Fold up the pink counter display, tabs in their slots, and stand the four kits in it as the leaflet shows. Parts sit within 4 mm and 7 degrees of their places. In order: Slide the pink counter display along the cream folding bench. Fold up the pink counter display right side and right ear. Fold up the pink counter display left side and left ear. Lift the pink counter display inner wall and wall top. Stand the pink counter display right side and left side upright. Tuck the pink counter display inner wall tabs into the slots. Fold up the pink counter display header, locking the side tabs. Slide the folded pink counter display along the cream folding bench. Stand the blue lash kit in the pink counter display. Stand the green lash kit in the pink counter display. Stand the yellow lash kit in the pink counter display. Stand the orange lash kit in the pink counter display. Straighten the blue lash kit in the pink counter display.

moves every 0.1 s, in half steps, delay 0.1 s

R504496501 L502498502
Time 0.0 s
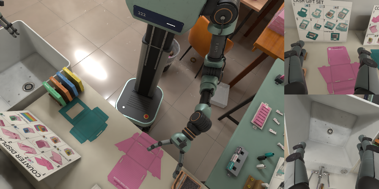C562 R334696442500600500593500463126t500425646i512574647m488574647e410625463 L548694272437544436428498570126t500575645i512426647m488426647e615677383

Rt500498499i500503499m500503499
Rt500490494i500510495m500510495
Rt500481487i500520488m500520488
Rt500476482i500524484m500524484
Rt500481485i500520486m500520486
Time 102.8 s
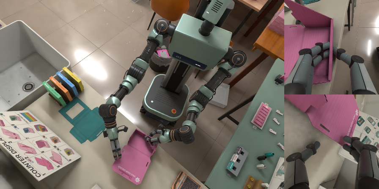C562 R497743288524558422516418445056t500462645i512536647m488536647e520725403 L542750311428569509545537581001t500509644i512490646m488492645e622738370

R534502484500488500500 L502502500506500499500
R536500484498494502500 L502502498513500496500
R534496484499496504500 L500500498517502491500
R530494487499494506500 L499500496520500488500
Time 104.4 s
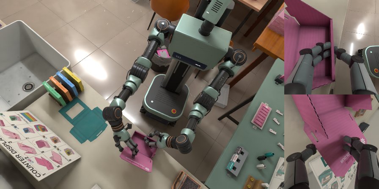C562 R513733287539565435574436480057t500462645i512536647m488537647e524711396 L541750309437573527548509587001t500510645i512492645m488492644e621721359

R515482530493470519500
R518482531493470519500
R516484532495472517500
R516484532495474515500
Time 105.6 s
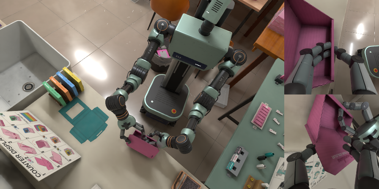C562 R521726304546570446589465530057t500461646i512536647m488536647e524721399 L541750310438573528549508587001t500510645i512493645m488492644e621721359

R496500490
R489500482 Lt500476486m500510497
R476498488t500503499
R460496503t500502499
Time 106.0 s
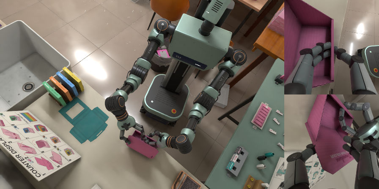C562 R519726301547571447588465531055t500463646i512536647m488536647e523717398 L541750310438573528548508587000t500510645i512492645m488492644e621721359

R449496519t500500499
R444494530t500499500
R446494530
R455496524t500499501
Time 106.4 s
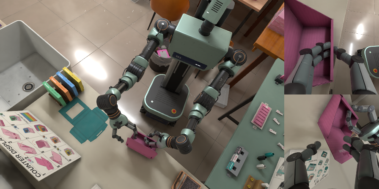C562 R509726305547571447588465531055t500464645i512536647m488536647e517715400 L541750310438573528548507587000t500509645i512492645m488492644e621721359

R474498515
R493498507
hold
hold
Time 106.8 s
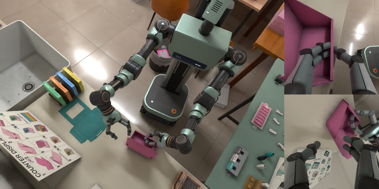C562 R503725308547571447588465531056t500463646i512536647m488536647e514714402 L541750310438573528548507587000t500509645i512492645m488492644e621721359

R486492513504514487500t500496500i500504500m500504500 L500504502
R470484524508530474500t500487500i500512500m500512500 L497504505
R455480534510540466500t500479500i500520500m500521500 L491502508502500500500
R448476539511546459500t500474500i500524500m500526500 L486502511502498500500
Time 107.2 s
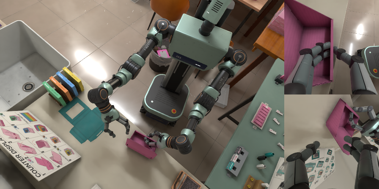C562 R499724310547568444588456520063t500459646i512540647m488539647e511716405 L541750310438573528548507587000t500509644i512491645m488492644e621720359

R446476542511548458500t500473499i500527499m500528499 L482502511502498498500i500520489m500509498
R447474544511552456500t500484500i500519499m500519499 L478502514502498498500
R446474542513552455500t500492500i500511499m500511499 L476504514502498500500
R446474542513550455500t500495500i500504500 L476504516504498499500
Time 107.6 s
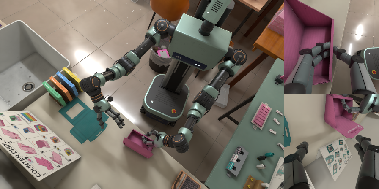C562 R487718319544559432570430485124t500429646i512570647m488571647e503722415 L537750311438573528547505588000t500509644i512491645m488492645e619718359

R446472542511550456500 L476504516504498499500
R446474542511550456500t500498499 L476504514502498500500
R448474539513548457500 L480504514502498500500
R450474537513548459500 L484504511502498500500
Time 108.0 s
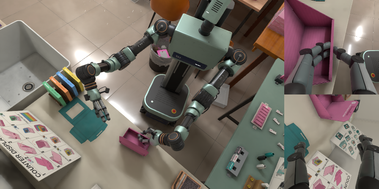C562 R475713328534552422532415457126t500424646i512574647m488574646e495725427 L531750314438573529545503589000t500509644i512491645m488492645e616715360

R457478534510544464500 L491504508
R468482526507534470500 L497504507502500500500
R484490515503518483500 L499504506
R495494505
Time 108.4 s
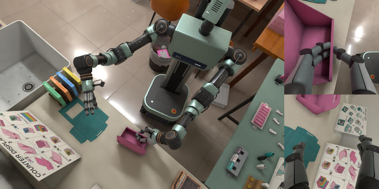C562 R464708335522551417490416447126t500425645i512574647m488574646e490724436 L528750315438573529544502590000t500509644i512492645m488492645e615712360

hold
hold
hold
hold
R492500512500514490500 Lt500488494i500511495m500505499
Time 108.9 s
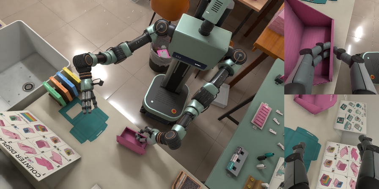C562 R464708335522550416489416447126t500425645i512574647m488574646e490724436 L528750315438573529544502590000t500509644i512492645m488492645e615712360

R479500522502530477500 Lt500501500i500501500m500501500
R469500532501542469500 L503500506t500501500i500498500m500498500
R465500534500550465500 L503496506t500502500i500497500m500497500
R466502536502552463500 L505484505t500503499i500496499m500496500
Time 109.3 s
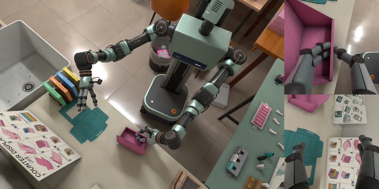C562 R459708339512549413467420450126t500425645i512574647m488574646e488726443 L528750315438573529545502590003t500512645i512490646m488491645e615712360

R466500536501552461500 L505468503t500508500i500492500m500491501
R464498537499554462500 L507456503t500517500i500484500m500482501
R465498534500552464500 L511452502t500516501i500484501m500483501
R465500534500550464500 L528450495498494502500i500488501m500488501
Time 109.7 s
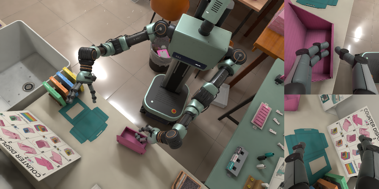C562 R449709348488549414426438475126t500425645i512574647m488574646e485726457 L528743315438573529545502590026t500523645i512479646m488479646e614711360

R467500532500548465500 L549448487497490505500
R467498532502548463500 L568448482495486505500t500502500
R465498532501550461500 L579444478495484505500m500499500
R463498535502552463500 L581444478495482505500t500501500i500499500m500499500
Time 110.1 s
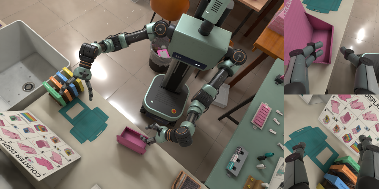C562 R441709354474555420409459502126t500425645i512574647m488574646e484724459 L537733312434572522538506592042t500530645i512471646m488471647e618720361

R463500535502554463500 L583444477495482505500
R463498535502554463500 L583444477495484507500
R463498533502552463500 L583444477493484507500
R467498530500546467500 L583444477493482505500
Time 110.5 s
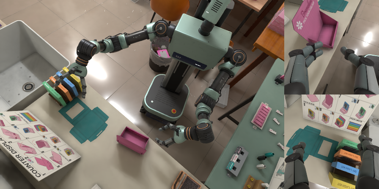C562 R432710362462565434409485539126t500425645i512574647m488574646e484722454 L555721307429570510524511596043t500531645i512470646m488470647e626727358

R474498525499538474500 L583442477495482505500
R485498517502522486500 L581444478495484507500
R497498507501508496500 L577446476495484507500
L568454480495486505500
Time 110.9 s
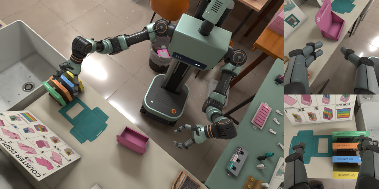C562 R426710367459573445422502562126t500425645i512574647m488574646e484719449 L573709301426567496510517598043t500531645i512470646m488470647e638728353

L553464487496490503500
L529480493498494502500
L512490498
hold
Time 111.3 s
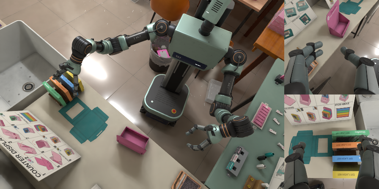C562 R426710367459573446422503563126t500425645i512574647m488574646e484720448 L584701298424564488501520598043t500531645i512470646m488470647e647726349

hold
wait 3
L504500501
hold
hold
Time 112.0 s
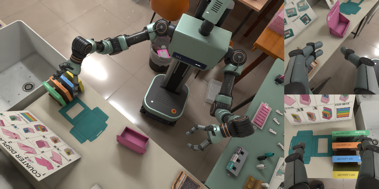C562 R426710367459573446422502563126t500425645i512574647m488574646e484720448 L584701298424564488502520598043t500531645i512470646m488470647e647727349

hold
B493497504
B480492511
B466486518
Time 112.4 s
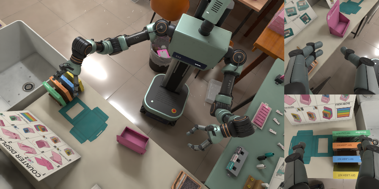C562 R426711366459574446422502562126t500425645i512574647m488574646e484719449 L585702298425565488501519598043t500531645i512470646m488470647e648727350

B460483521
B461484521
B471489515
B486495508
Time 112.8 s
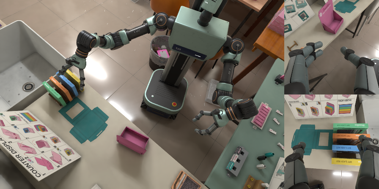C562 R433710376463573443418503557126t500425645i512574647m488574646e485720460 L596700318425564482494520598043t500531645i512470646m488470647e655727373

hold
hold
hold
hold
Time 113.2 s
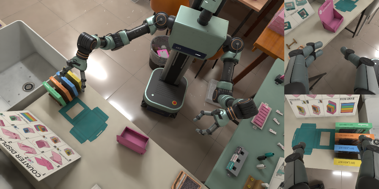C562 R433711373463574443417502556126t500425645i512574647m488574646e485720459 L597702316426565483494519598043t500531645i512470646m488470647e656727373

hold
hold
hold
hold
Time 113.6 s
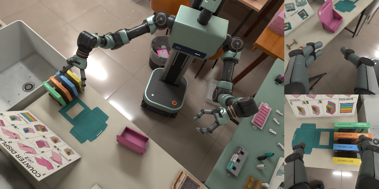C562 R433710374463573443418502557126t500425645i512574647m488574646e485720460 L597701317426564483494520598043t500531645i512470646m488470647e655727373

hold
Rt500495498i500506498m500505498
Rt500485492m500516492
Rt500482489m500518490
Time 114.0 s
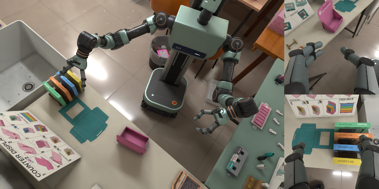C562 R433710374463573443418502557126t500423644i512577646m488576646e485720460 L597701317425564483494520598043t500531645i512470646m488470647e655727373

Rm500518489
Ri500500499m500515489
Rt500498498
Rm500507495
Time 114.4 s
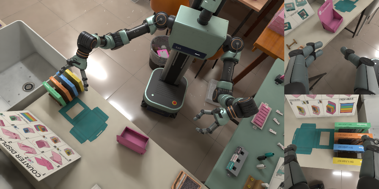C562 R433710374463573443418502557126t500407634i512579645m488597633e485720460 L597701317426564483494520598043t500531645i512470646m488470647e655727373

hold
hold
hold
R486500515500504500500
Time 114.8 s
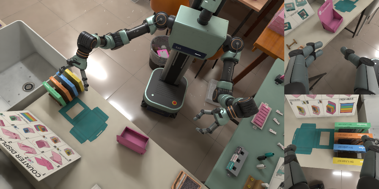C562 R433710374463573443418502557126t500407634i512579644m488603629e485720460 L597701317426564483494520598043t500531645i512470646m488470647e655727373

R467502530500510498500
R447502546499516496500
R440506551499518496500
R447514546500516498500
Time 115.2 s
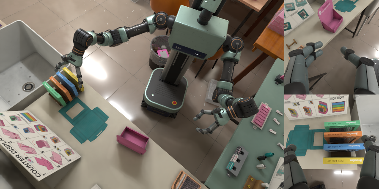C562 R423712383459574447424504565126t500407634i512579644m488602630e482717466 L597701317425564483494520598043t500531645i512470646m488470647e656727373

R463522533500510498500
R483526517500506500500
R497526507
R502516502
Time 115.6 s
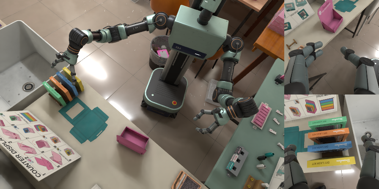C562 R417717387457574449428505569126t500407634i512579644m488602630e481717471 L597701317426564483494520598043t500531645i512470646m488470647e656727373

hold
hold
R504496501
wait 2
R504510501
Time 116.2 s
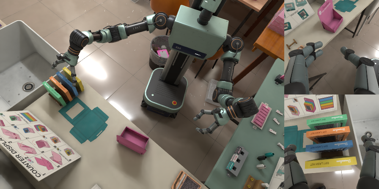C562 R417719387457574449428505569126t500407634i512579644m488602630e481717472 L597701317426564483494520598043t500531645i512470646m488470647e656727373

R504522499
R504526501
R504526501
R504526501
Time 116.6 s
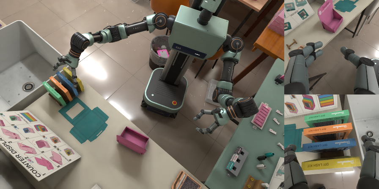C562 R417725387457574449428505569126t500407634i512579644m488602630e482719475 L597701317426564483494520598043t500531645i512470646m488470647e655727373

R502522502
R502512502
hold
hold
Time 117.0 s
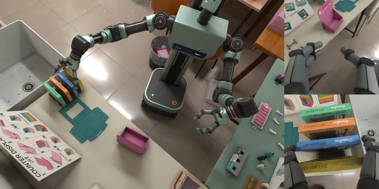C562 R417728387457574449428505569126t500407634i512579644m488602630e482720476 L597701317426564483494520598043t500531645i512470646m488470647e655727373

hold
Rt500504504i500494502
Ri500489504
Ri500489504
Rt500503502i500490503
Rt500503502i500492502
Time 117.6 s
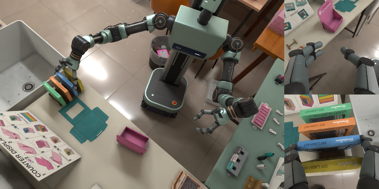C562 R418728387457574449428505569126t500409637i512571647m488602630e482720476 L597701317426564483494520598043t500531645i512470646m488470647e656727373

Rt500504502i500492502
Rt500505502i500491502
Ri500490502
hold
Rt500502502
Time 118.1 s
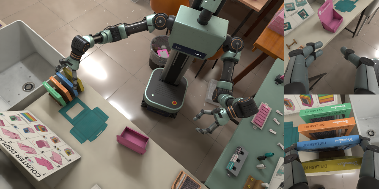C562 R417728387457574449428505569126t500412638i512566648m488602630e482720476 L597701317426564483494520598043t500531645i512470646m488470647e655727373

hold
hold
Rt500500501i500497499
Ri500493501
Rt500502501i500493501
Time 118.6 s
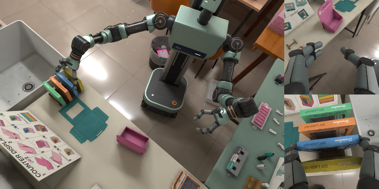C562 R418728387457574449428505569126t500409637i512566647m488602630e482720476 L597701317426564483494520598043t500531645i512470646m488470647e655727373

R501498504500500500500i500493501
Rt500503502
R502498502t500504502
Rt500506503
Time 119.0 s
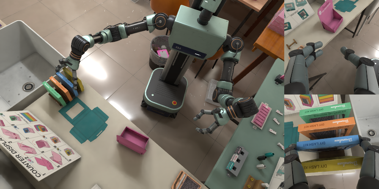C562 R417728387457574449428505569126t500409636i512564647m488602630e482720476 L597701317426564483494520598043t500531645i512470646m488470647e655727373

hold
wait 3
Rt500499500i500488501
Rt500500501
Rt500502502
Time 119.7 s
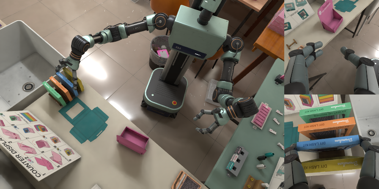C562 R417728387457574449428505569126t500410637i512564647m488602630e482720476 L597701317426564483494520598043t500531645i512470646m488470647e655727373

hold
Rt500507505i500490502
Rt500509506
hold
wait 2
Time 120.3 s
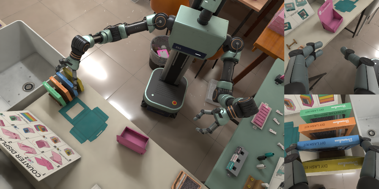C562 R418728387457574449427506569126t500411638i512565646m488602630e482720476 L597701317426564483494520598043t500531645i512470646m488470647e656727373

R502488502
R502478502
R502466502
R502458502
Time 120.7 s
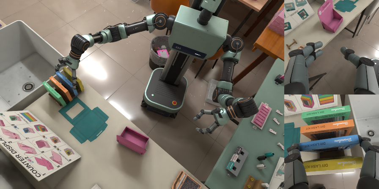C562 R417724387457574449428505569126t500413639i512564647m488602630e482719474 L596701317426564483494520598043t500531645i512470646m488470647e655727373

R504464501
R504472501
R502482502
hold
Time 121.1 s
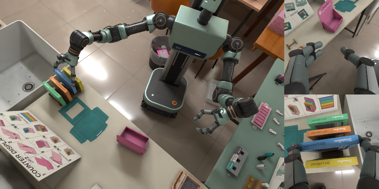C562 R417719387457574449428505569126t500412639i512564647m488602630e482718472 L597701317426564483494520598043t500531645i512470646m488470647e655727373

hold
hold
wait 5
R502468502
R502436502
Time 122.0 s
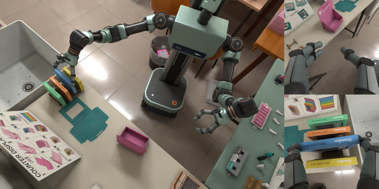C562 R417719387457574449428505569126t500412639i512564647m488602630e482717472 L597701317426564483494520598043t500531645i512470646m488470647e656727373

R504410501
R510402496
R528416477500496500500
R548436451500494500500
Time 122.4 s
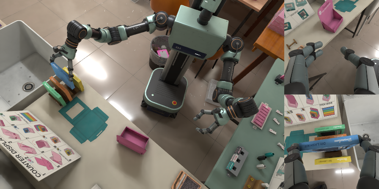C562 R418702386457574449427505569126t500412639i512564647m488602630e482711461 L597701317426564482494520598043t500531645i512470646m488470647e656727373

R567468430500492498500
R581490415498492498500
R584500412498492498500
R584498412498490498500
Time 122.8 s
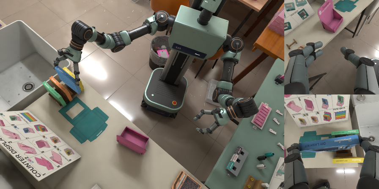C562 R431694372461575446424507564126t500412639i512564647m488602630e488709445 L597701317426564483494520598043t500531645i512470646m488470647e655727373

R583498415498490498500
R584500412498490498500
R584500412498490498500
R586500412498490498500
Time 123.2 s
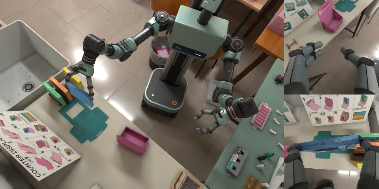C562 R452694349467574442419509557126t500412639i512564647m488602630e502709427 L597701317426564483494520598043t500531645i512470646m488470647e655727373

R586500412498490498500
R584500412498490498500
R582500423498492498500
R587500430500492498500
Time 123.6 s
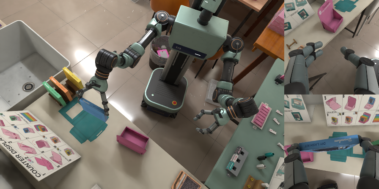C562 R468695332472574439415510552126t500412639i512564647m488602630e512707418 L597701317426564483494520598043t500531645i512470646m488470647e655727373

R587500442
R589502450
R589502454498500500500
R588500458
